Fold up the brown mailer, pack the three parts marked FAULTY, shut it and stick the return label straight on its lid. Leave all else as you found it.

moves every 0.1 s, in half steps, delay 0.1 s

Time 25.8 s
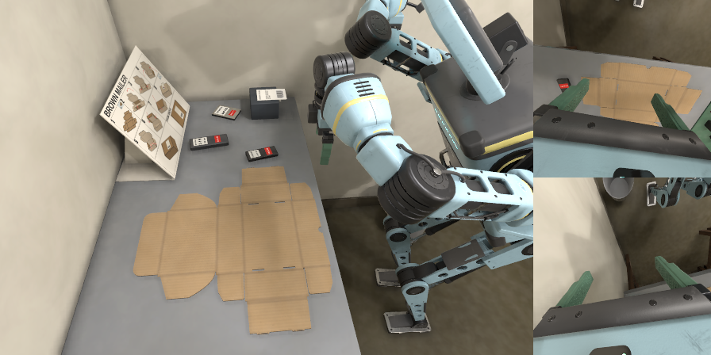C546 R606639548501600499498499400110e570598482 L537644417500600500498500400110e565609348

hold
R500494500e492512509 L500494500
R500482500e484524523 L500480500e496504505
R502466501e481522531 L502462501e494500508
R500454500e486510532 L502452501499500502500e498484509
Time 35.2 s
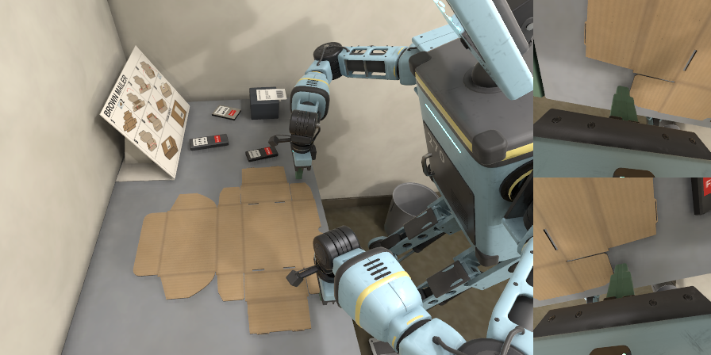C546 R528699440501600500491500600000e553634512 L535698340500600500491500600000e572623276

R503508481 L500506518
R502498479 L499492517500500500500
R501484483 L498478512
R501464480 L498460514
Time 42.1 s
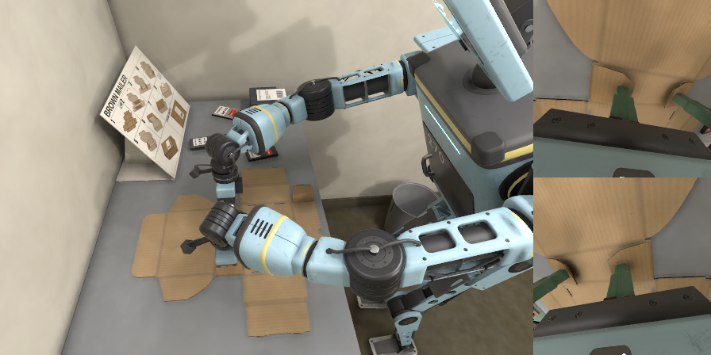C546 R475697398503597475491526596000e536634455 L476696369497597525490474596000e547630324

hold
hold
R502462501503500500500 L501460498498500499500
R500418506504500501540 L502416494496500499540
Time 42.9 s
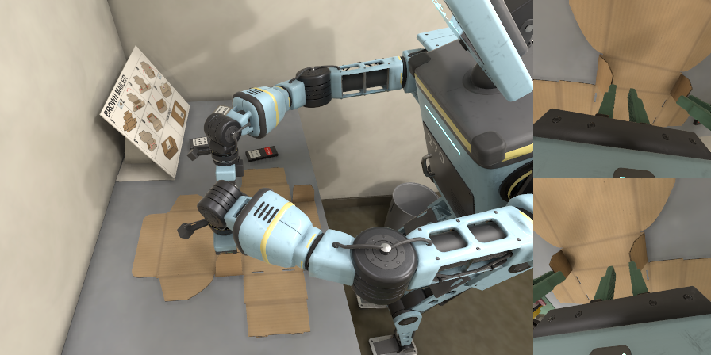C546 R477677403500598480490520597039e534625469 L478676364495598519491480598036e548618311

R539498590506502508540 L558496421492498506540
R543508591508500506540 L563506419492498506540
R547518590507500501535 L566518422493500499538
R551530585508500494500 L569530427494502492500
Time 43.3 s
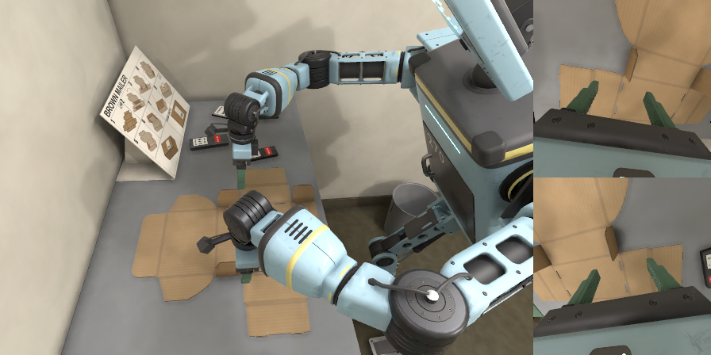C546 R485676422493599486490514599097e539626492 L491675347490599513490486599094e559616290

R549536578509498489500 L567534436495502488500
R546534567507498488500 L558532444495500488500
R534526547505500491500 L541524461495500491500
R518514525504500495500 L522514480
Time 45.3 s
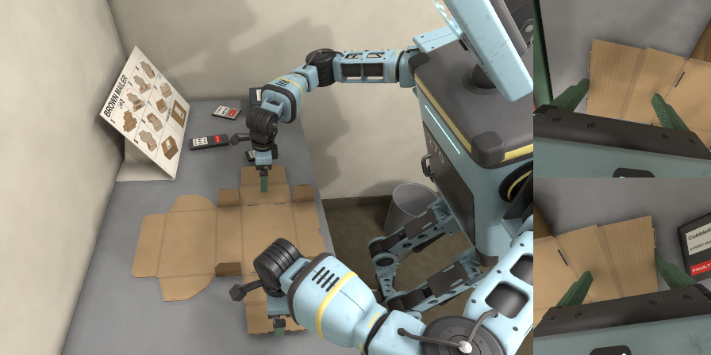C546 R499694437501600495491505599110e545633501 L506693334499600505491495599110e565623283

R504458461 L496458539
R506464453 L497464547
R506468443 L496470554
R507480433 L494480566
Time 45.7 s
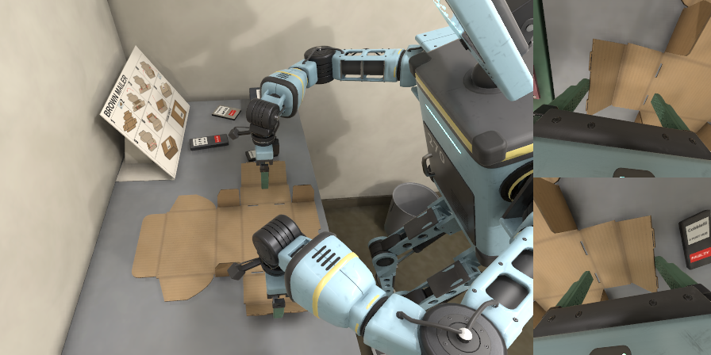C546 R499684429500600495491505599110e541628496 L505683342499600505491495599110e561618287

R507490430 L493490567507500501500
R503486466488500498500 L497486531513500500500
R500478516481500497500 L501476483517500501500
R495490559476500498500 L506488443521500502500
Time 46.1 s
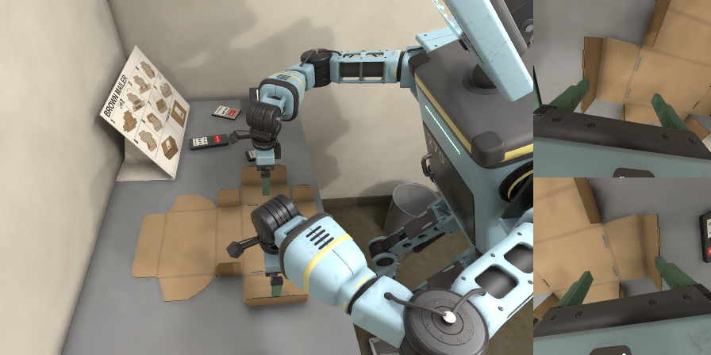C546 R500680422501600491491509599110e539628491 L505679349499600509491491599110e559617290

R496516580474500499500 L510514422524500502500e562516432
R496544570476500498500 L508544431524500502500e556526445
R495556543477500496500 L502556457524500502500e542532465
R497560503479500498500 L500560497521500502500
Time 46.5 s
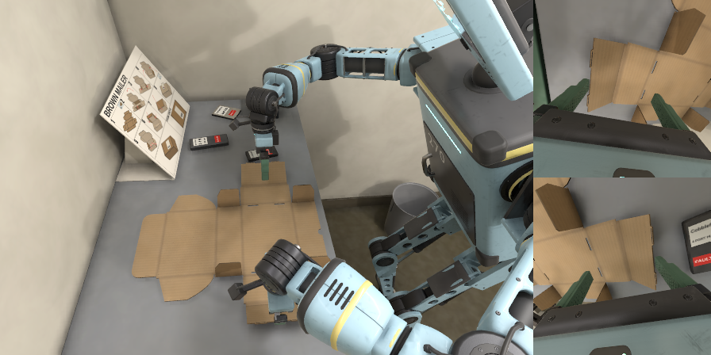C546 R499685436502596473491527596110e548631507 L506684335497596526491473596110e570620278

R501552467483500499500 L496550533519500503500
R504534449490500499500 L496532551
R505514444 L495514556503500500500
R506506443 L493504555
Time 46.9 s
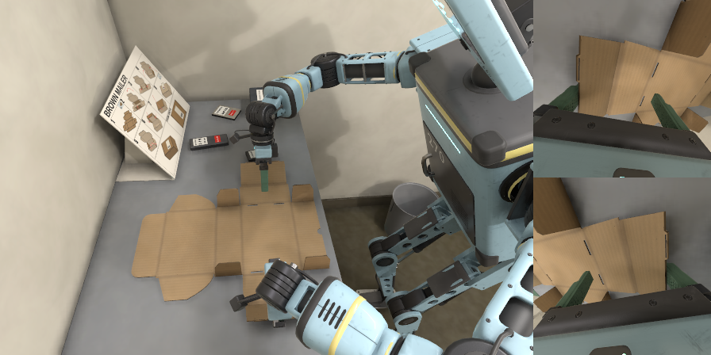C546 R499694428503593464492536593110e549638505 L505693343497593537491463592110e569628279

R505504447 L494504547
R505494457e487498478 L496492533
R503480474e491488492 L499476520
R501464483 L499462517
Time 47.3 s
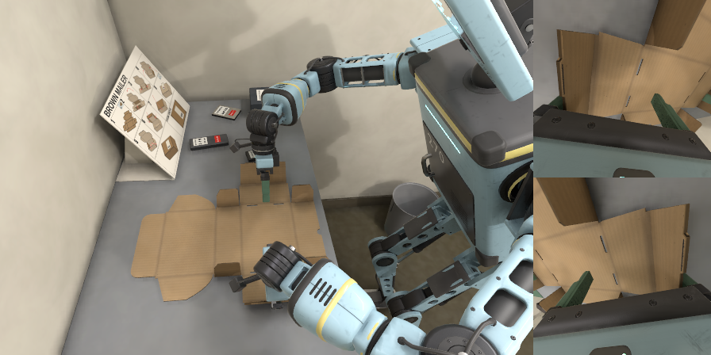C546 R500692420503593465492536593110e546637501 L504691350497593536491464593110e566628283

R504456477 L499458526
R503456471 L498458530
R504460467496498499490 L497462531504500501490
R503468471 L498468527
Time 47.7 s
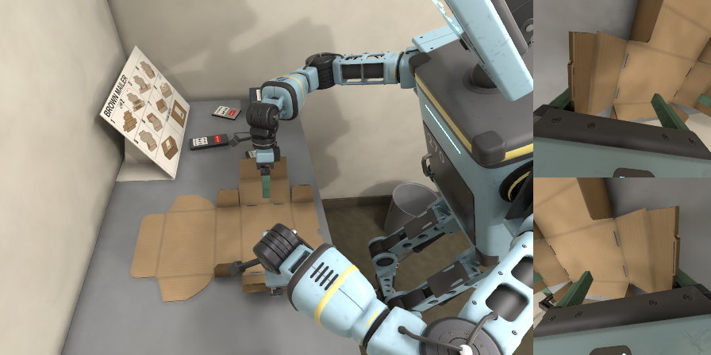C546 R501684416504593464491536593103e544634498 L504682355497593536491464593108e564624284

R502474476497500500500 L498474524
R502480476 L497480526e487486512
R502482470 L496484530
R500486472 L497486529
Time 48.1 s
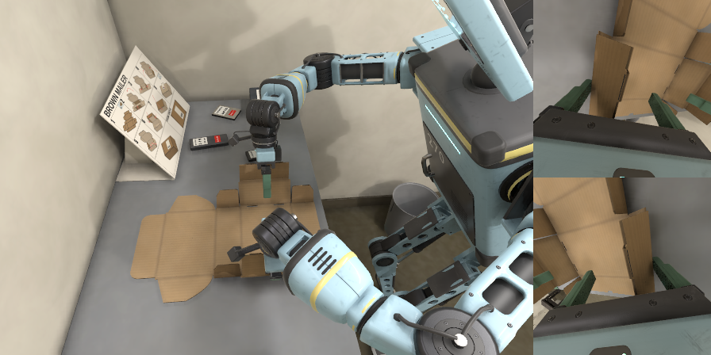C546 R501679410504593463491537593100e542633495 L504678361496593537491463593100e561621287

R502490476 L498490524
R502496486 L498496514
hold
hold
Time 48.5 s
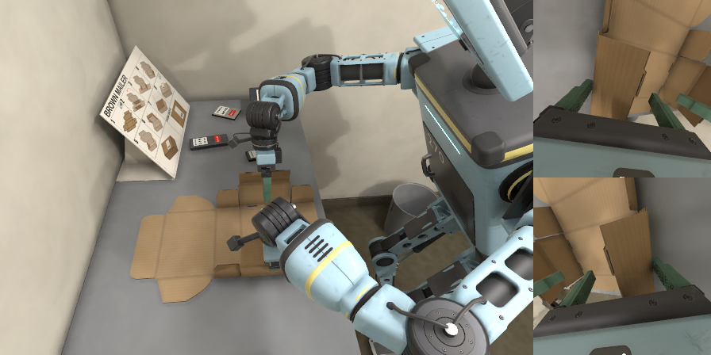C546 R501678407504593463491537593100e540632492 L503677364496593537491463592100e560621289

hold
R496508541504500501500 L504506464496500499500
R493510583512500502500 L507510430490500499500
R492484590524500502500 L508498426486500498500
R493452570534498503500 L506482440479500498500
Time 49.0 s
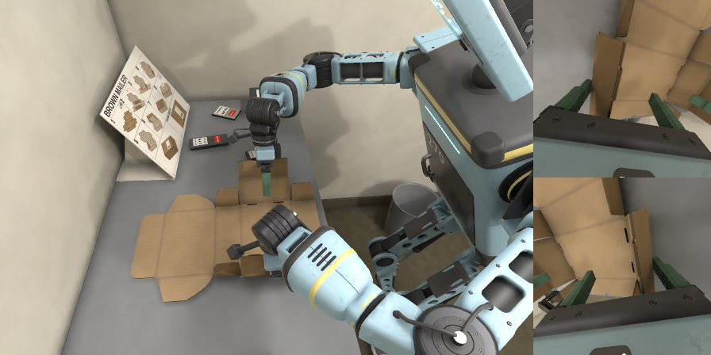C546 R501679418503595469491531595100e543630499 L504678354497595532491468594100e564620284

R492432528533490504500 L504466459476500498500
R491432489527478505500 L504454480476500498500
R484450479517460504500 L505448507476500501500
R477476481510444503482 L505450531479500506500
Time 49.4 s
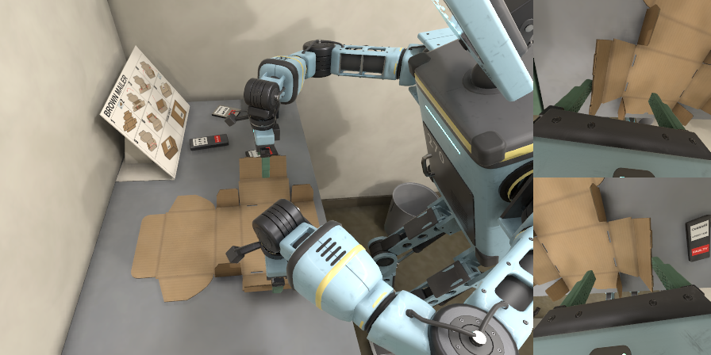C546 R499667423501599489482511598100e539621494 L505671347498598517491482598100e563614285

R475492487506440502500 L510466553483500514500e479464532
R473498488503440503500 L517486567488498521510
R473500488503438503500 L520498572492498525500
R473502488503438503500 L522508573495500525500
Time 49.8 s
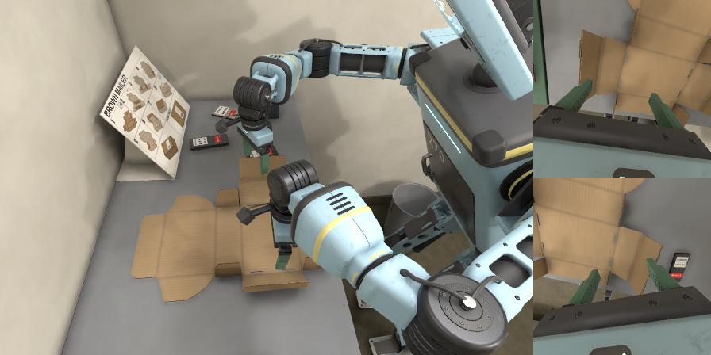C546 R493664419502600496437505578082e536617484 L508663359485599504491495599108e557607293

R473498488502438501500 L519518571496500523500
R473500488502438501500 L517530567496498520500
R473502488503440503500 L514542561496500517500
R472504487502440504500 L512550557496500515500e475518552
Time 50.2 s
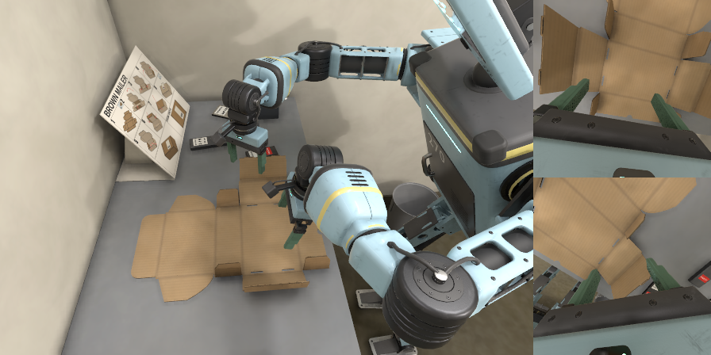C546 R488664417502600498411503545082e534616478 L512667373470595500491497600110e553608300

R468510486500438503500 L510556556497500510500
R463520485502442501500 L510556553498500509500
R462538483502460501500 L508554546496500507500
R462552483502480501500 L505548538496500507500
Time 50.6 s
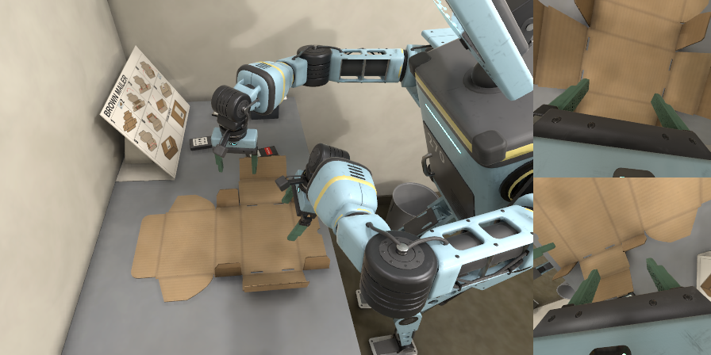C546 R479667413501600500400501498082e533616467 L515680387461592497491499600110e547615314

R472544490502492501500 L504532527498500506500
R485524493500496503500 L503518515
R494508498 L502506507
hold
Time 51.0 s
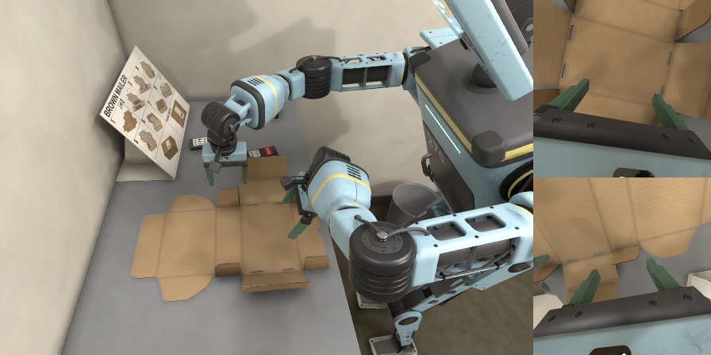C546 R474675411500600500400500491082e533619461 L515686391458591496490500600110e546619319

R500500500500500500500
hold
R498508499 L500506500
R498542499 L499538502
R497576497500498500500 L497570503500498500500e500536516
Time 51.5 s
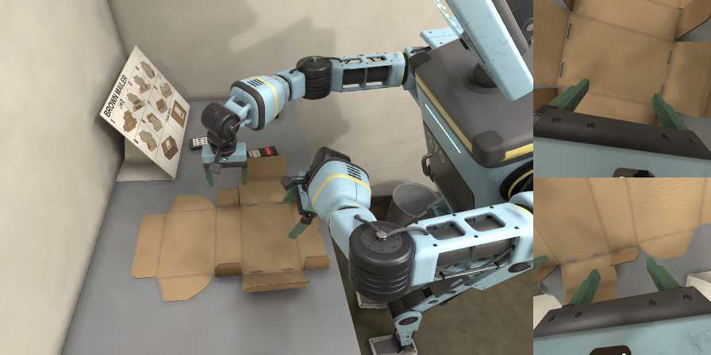C546 R474676411500600500400500491082e533619461 L516687392458591496491500600110e546619319

R497578497 L497566503
R498558499 L499540502
R508528499 L501522498
R517506501
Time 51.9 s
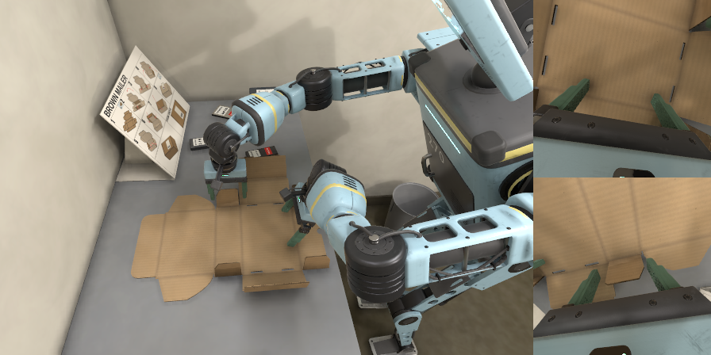C546 R474690410500600500401500490082e534627458 L515698393458590496490500599110e546625321

R517488504
R521480502
R528476500
R534476503
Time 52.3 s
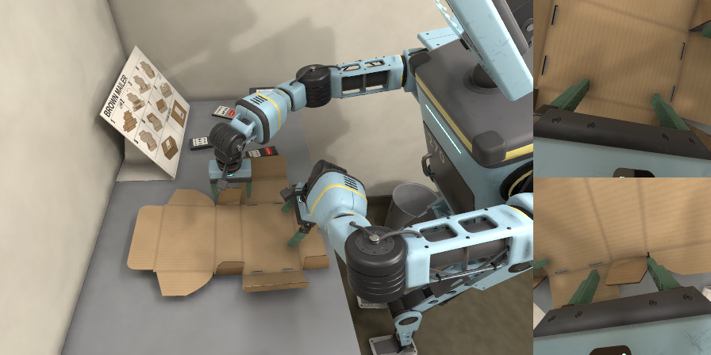C546 R478688411498600500401498490083e534626465 L515698393457590496490500599110e546625321

R540476505502500488500
R544480503501500483500
R547484503501500480500
R547490506501500480500
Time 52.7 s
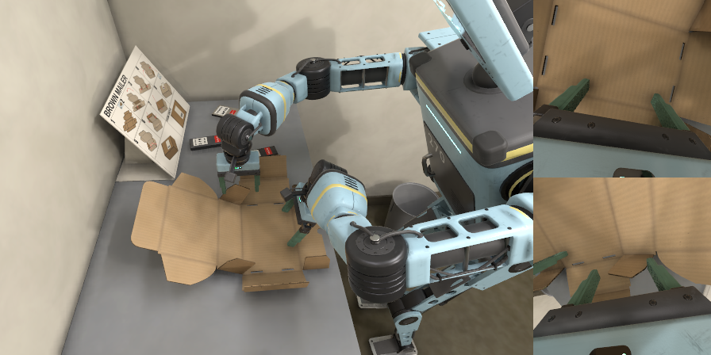C546 R485682411503600500401503490083e534624470 L515698393457590496490500600110e546625321

R546496505503500481500
R545502506503500481500
R543504505502500479500
R539508504502500476500
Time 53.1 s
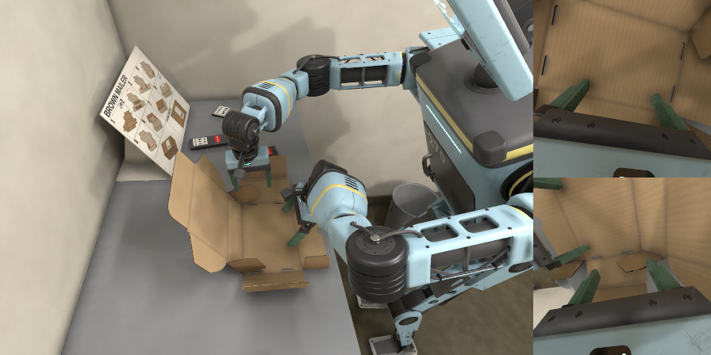C546 R493679412512599501401512490082e534624472 L515698393457590496490500600110e546625321

R533510504502500476500
R527512502502500479500
R516516503503500481500
R506522502500500484500
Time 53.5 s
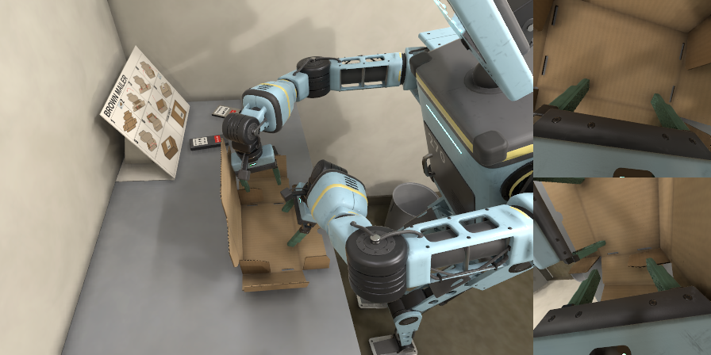C546 R500679413526596503404527490082e534625471 L515698393457590496490500600110e546625321

R503522503500500487500
R502522501
hold
hold
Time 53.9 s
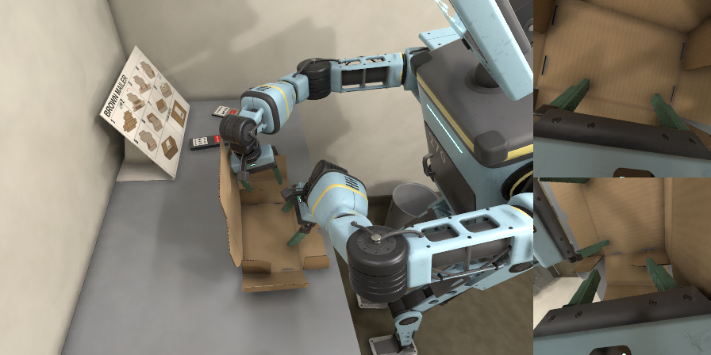C546 R501679413530595503405530491081e534625470 L515698393457590496490500600110e546625321

L512484502501500496460
L528450508506500492460
L549444520515500492460e501474480
L575468529520500488460e503490484
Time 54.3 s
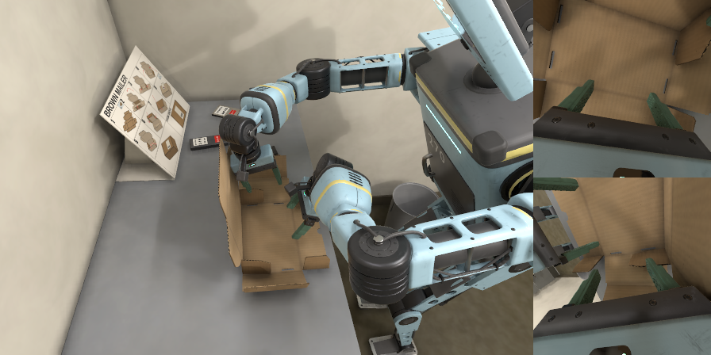C546 R501679413530595503405530491081e534625470 L522690395460592501490494599080e546622319

L588486535523502485460
L584494540524502487460
L567506557525502489460
L541514576523502491463
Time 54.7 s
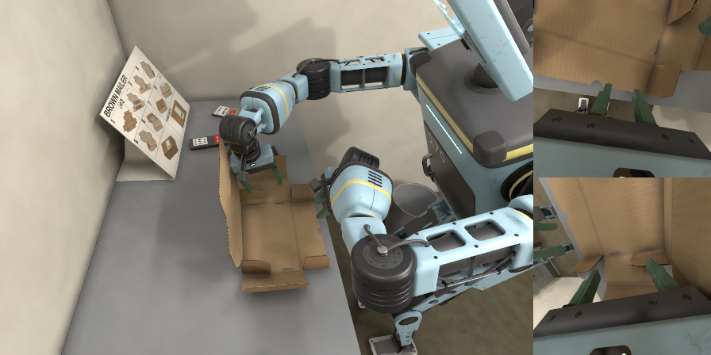C546 R501679413530595503405530491081e534625470 L540688404469593519491477597022e547627318

L513520581519502495500e495530546
L489520575514500499500
L486516551508500499500
L490508528506500500500
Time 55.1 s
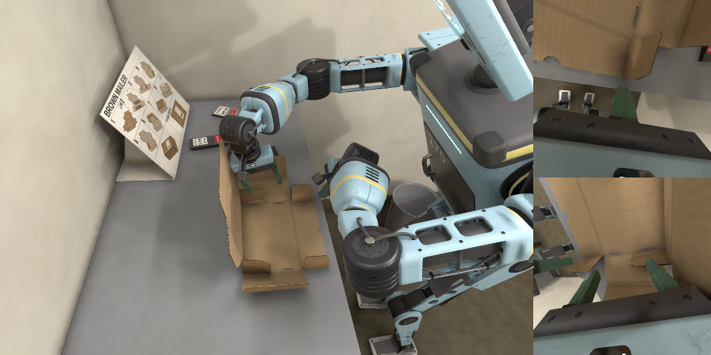C546 R501679413530595503405530491081e534625470 L541692420471591529490467594000e547632327

L494504510
L496502502502500501500
hold
hold
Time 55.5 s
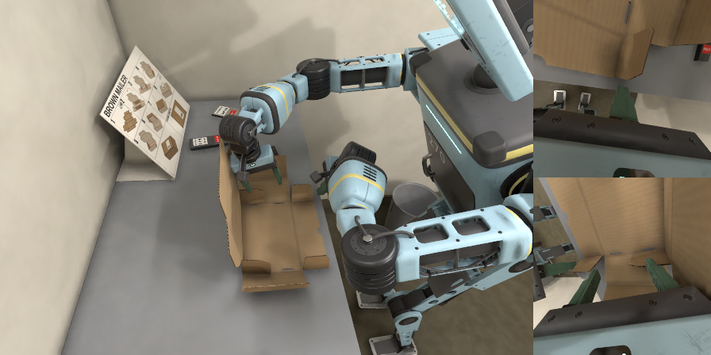C546 R501679413530595503405530491081e534625470 L541692421471591530490466593000e547633328

hold
hold
L496502499
L493504499
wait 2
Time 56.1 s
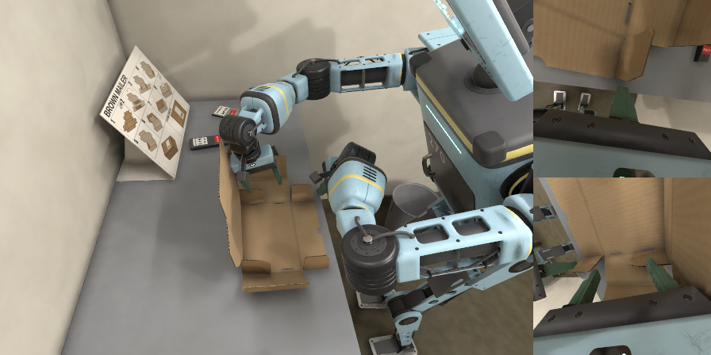C546 R501679413530595503405530491081e534625470 L540692421470591530490466594000e547633328

hold
L483498499
L467494496
L463478495499498504500
L461464493499496510500
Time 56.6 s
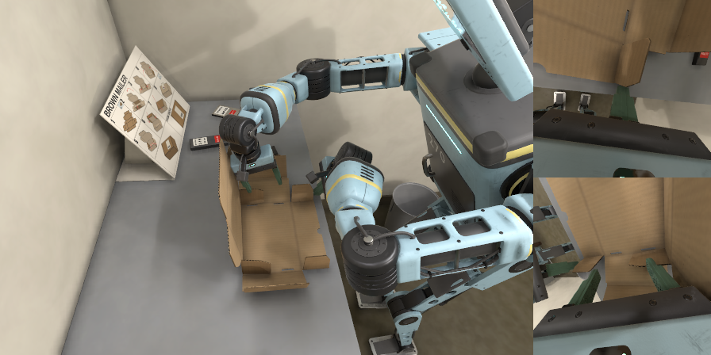C546 R500679413529596503405530490081e534625470 L537691420470591530490466594000e547632327

L453464494498496514500e494468498
L443468494498496514500
L437478491498494514500
L437490488497494513500
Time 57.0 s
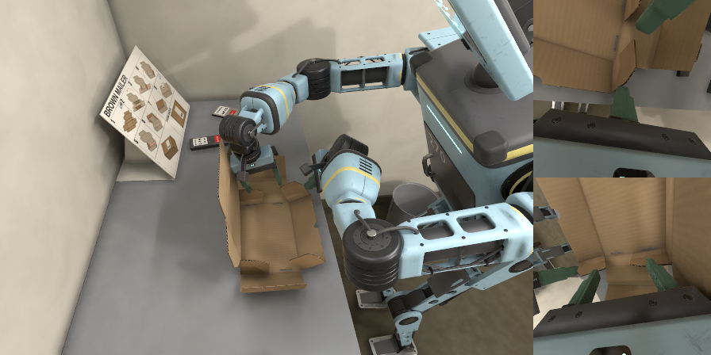C546 R500679413529596503405529490081e534625470 L528683420462588529491465593000e546626327

L444500489497496510500
L450508492498496506500
L461514493
L477518493499498502500
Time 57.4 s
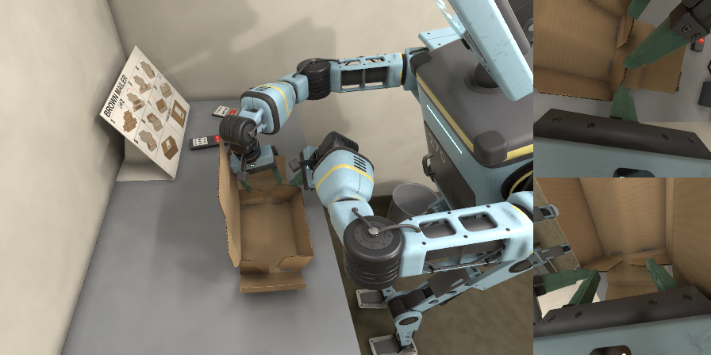C546 R500680413529596503405529490081e534625470 L518680418455585527491465593000e546625327

L518516494e501502496
L558514496502500501500e502506494
L578502500504500501500e502510494
L581504497504500498500e502514494
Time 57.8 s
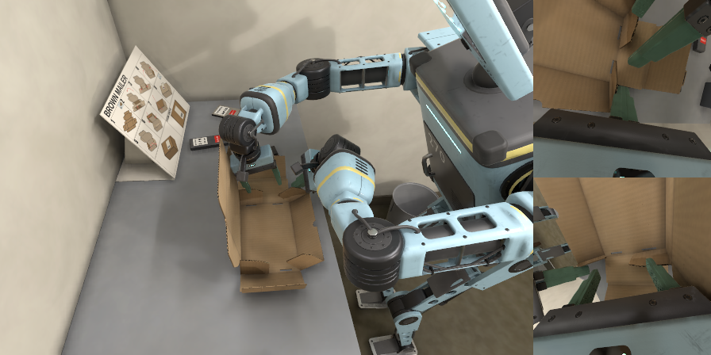C546 R500680413529596503405529490081e534625470 L523682418454585528491465593000e546626326

L571524490507502495500e507524485
L557546482508502494500
L526562478508502494500
L498566477507502495500
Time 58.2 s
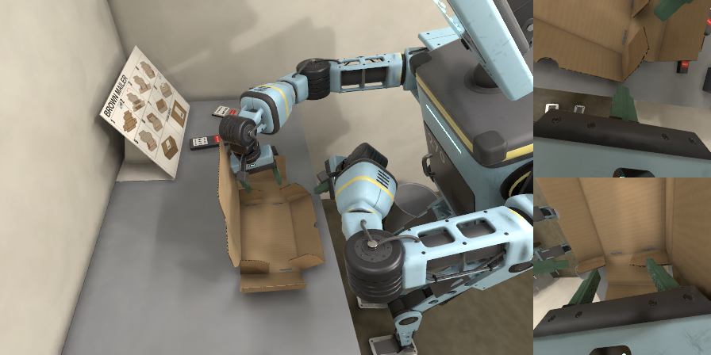C546 R500680413529596503405529490081e534625470 L540689415457584533491460591000e549634320

L476530485e508508475
L467488493
L460468498
L456468497
